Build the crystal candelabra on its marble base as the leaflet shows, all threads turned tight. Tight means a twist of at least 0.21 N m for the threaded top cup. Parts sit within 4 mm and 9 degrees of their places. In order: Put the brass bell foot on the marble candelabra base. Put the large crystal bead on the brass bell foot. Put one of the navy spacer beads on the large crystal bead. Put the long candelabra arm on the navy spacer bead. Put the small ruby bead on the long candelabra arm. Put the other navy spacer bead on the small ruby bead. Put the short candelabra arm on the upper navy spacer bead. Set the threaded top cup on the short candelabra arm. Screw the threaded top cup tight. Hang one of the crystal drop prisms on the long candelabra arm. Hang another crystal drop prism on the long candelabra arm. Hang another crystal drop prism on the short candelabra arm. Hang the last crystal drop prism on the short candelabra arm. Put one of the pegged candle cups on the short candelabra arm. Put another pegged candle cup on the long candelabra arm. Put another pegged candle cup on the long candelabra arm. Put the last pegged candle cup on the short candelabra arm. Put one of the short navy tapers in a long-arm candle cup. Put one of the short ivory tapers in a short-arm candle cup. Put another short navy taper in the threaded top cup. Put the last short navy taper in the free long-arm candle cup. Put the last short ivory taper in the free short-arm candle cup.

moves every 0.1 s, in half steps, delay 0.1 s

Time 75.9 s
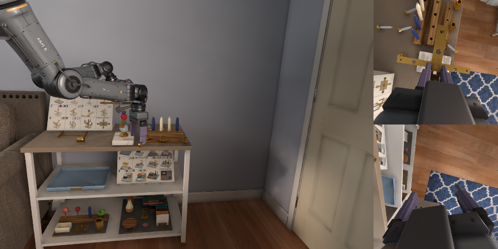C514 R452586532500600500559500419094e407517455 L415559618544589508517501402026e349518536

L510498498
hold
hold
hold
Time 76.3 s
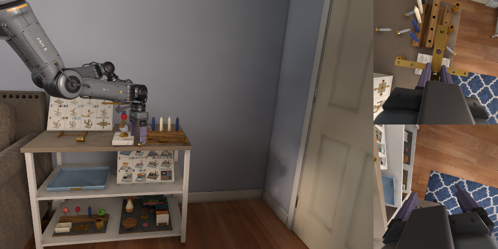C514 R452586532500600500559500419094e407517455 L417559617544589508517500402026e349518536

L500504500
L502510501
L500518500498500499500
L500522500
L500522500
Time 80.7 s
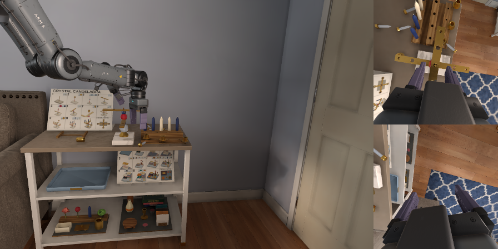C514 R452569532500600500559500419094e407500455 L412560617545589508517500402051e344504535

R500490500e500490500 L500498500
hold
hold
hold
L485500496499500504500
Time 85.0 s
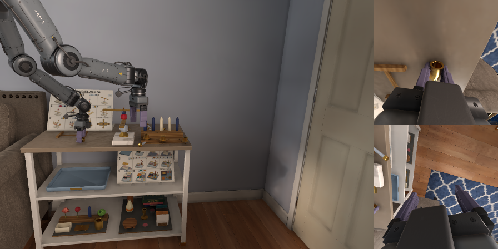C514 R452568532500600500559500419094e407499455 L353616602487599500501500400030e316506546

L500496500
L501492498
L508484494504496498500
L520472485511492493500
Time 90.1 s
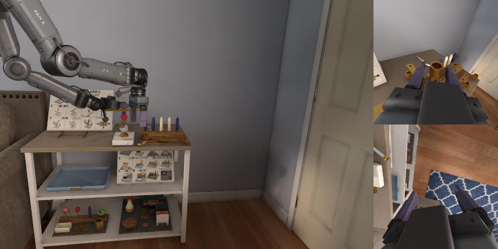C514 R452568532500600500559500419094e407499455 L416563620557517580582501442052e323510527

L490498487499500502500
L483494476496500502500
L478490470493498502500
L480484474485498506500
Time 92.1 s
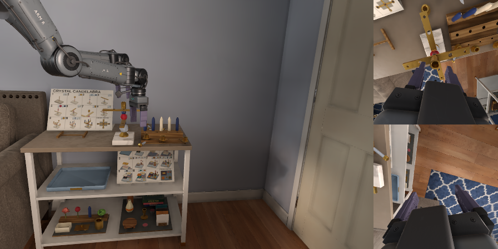C514 R452568532500600500559500419094e407499455 L414551618502600503596499473052e351493552

hold
L500500500
L500500500500500500500
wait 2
L500510500
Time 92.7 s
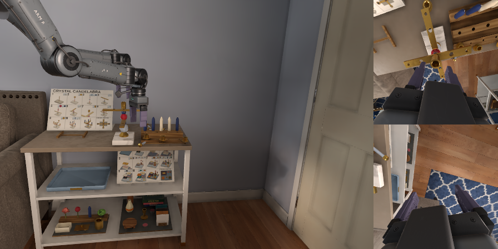C514 R452568532500600500559500419094e407499455 L414551617500600500596500474052e352491553

L500522500
L500536500
L500546500500502500500
L498544499
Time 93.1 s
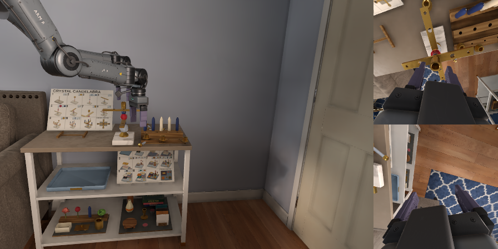C514 R452568532500600500559500419094e407499455 L414557617500600500596500474052e354491553

L498536499
L500524500
L502514501
hold
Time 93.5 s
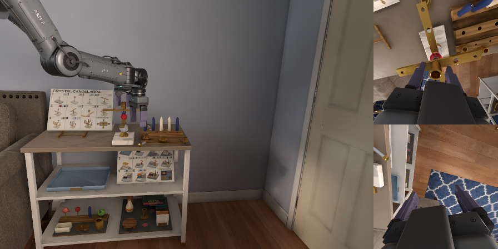C514 R452568532500600500559500419094e407499455 L414564617500600500596500473052e355490553

L500500500
hold
hold
L500500500500500500474
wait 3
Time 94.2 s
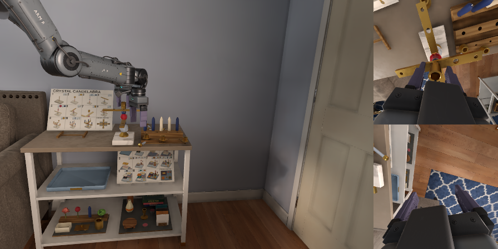C514 R452568532500600500559500419094e407499455 L414565617500600500596500473052e355490553

hold
hold
hold
hold
L500500500500504500495
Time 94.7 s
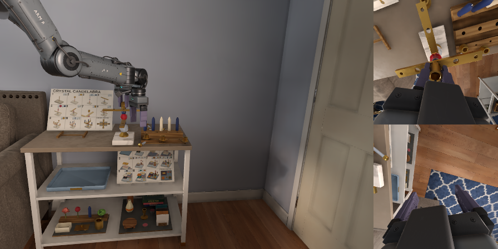C514 R452568532500600500559500419094e407499455 L414565617500600500596500473031e355490553

L500500500500526500500
L500500500500552500500
L500500500500578500500
L500500500500596500500
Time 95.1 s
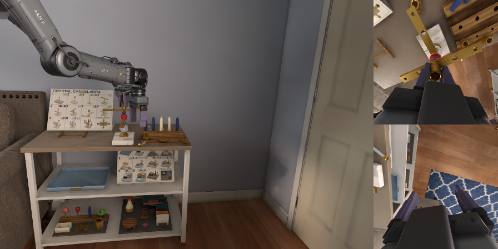C514 R452568532500600500559500419094e407499455 L414565617500600500580500440031e353491554

L500500500500604500500
L499500502500604500500
L499500502501604498500
L499500502501604498500
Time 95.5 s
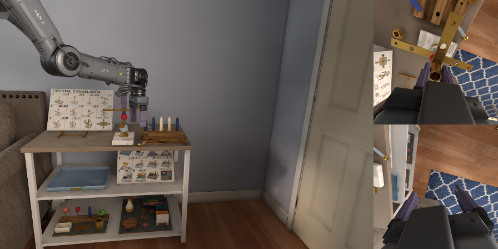C514 R452568532500600500559500419094e407499455 L414565617500600500513500401031e349491557

L499500502500604500500
L499500502502604501500
L499500502502604501500
L499500502500604500500
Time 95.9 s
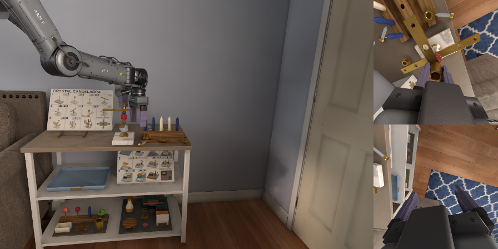C514 R452568532500600500559500419094e407499455 L414565617500600500438500421031e349487563

L500498503500604500500
L500498503500604500500
L500498503500604500500
L500498503500604500500
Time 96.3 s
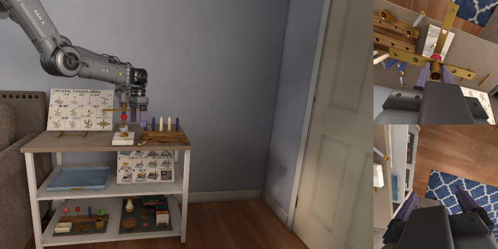C514 R452568532500600500559500419094e407499455 L414565617500600500401500489031e350481570

L500498503500604500500e508474519
L500498503500602500500
L500498503500586500500
L500498503500566500500
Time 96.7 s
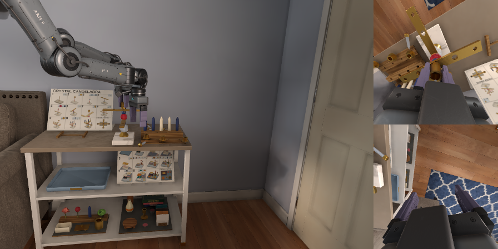C514 R452568532500600500559500419094e407499455 L414565617500600500419500559030e352475573

L500498503500536500500
hold
hold
L500498503500500500510
hold
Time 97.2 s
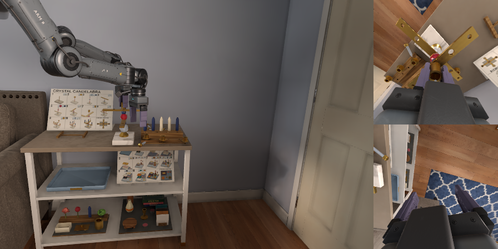C514 R452568532500600500559500419094e407499455 L414565617500600500430500572030e353474574

hold
hold
hold
hold
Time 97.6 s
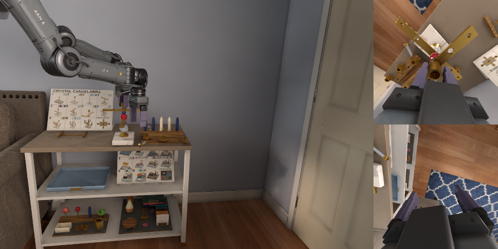C514 R452568532500600500559500419094e407499455 L414564618500600500430500572040e353474574

L501502498500496500500
L501500498500474500500
L500500500500446500500
L500500500500420500500
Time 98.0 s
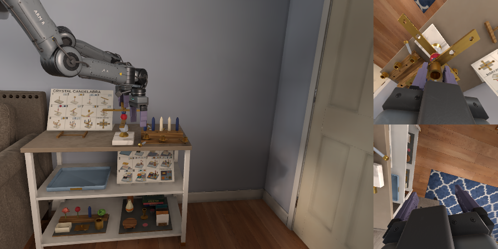C514 R452568532500600500559500419094e407499455 L414564618500600500417500555040e352475573

L500500500500404500500e485530483
L501502498500398500500
L498502499500396500500
L500500500500394500500
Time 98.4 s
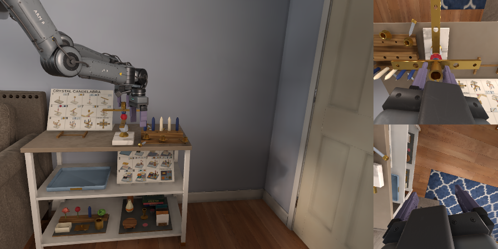C514 R452568532500600500559500419094e407499455 L414565617500600500402500482040e350481569

L500500500500396500500
L500500500500396500500
L500500500500396500500
L500500500502396501500
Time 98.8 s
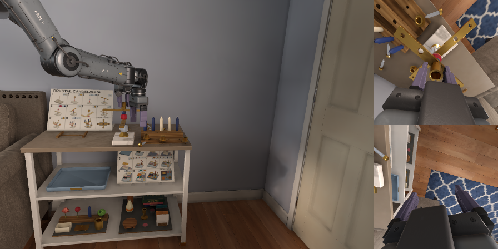C514 R452568532500600500559500419094e407499455 L414565618500600499445500417040e348487563

L501500498502396501500
L500502500500396500500
L500500500500396500500
L500500500500396500500
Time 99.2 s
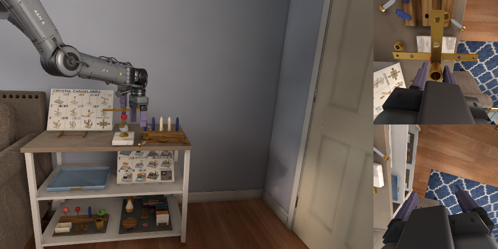C514 R452568532500600500559500419094e407499455 L414565617500600500522500402040e349491558

L501500498500396500500
L500500500500396500500
L500500500500396500500
L499500502500396503500
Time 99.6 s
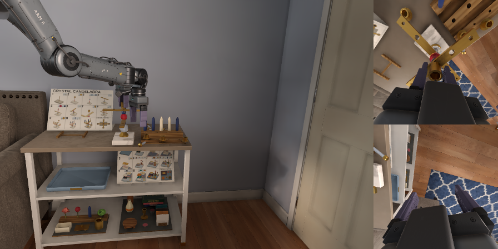C514 R452568532500600500559500419094e407499455 L414565617501600500585499448040e352491554

L502500501500396503500
L502498501500396500500e531480494
L500500500500396500500
L500500500502396501500
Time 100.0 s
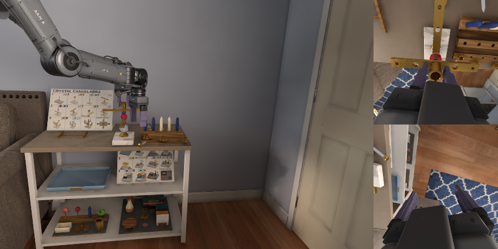C514 R452568532500600500559500419094e407499455 L414565617501600499599499516040e356489553

L500500500502396501500
L500500500500398500500
L500500500499398502500
L500498500499396502500
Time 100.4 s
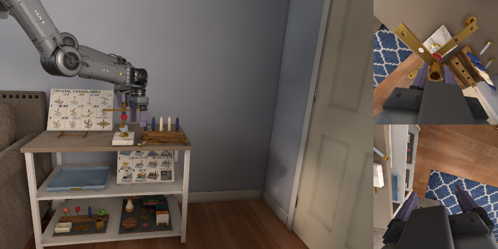C514 R452568532500600500559500419094e407499455 L414565617500600500557500582040e363483553

L500498500500396500500
L500500500500396500500
L500500500500398500500
L502500501500414500500
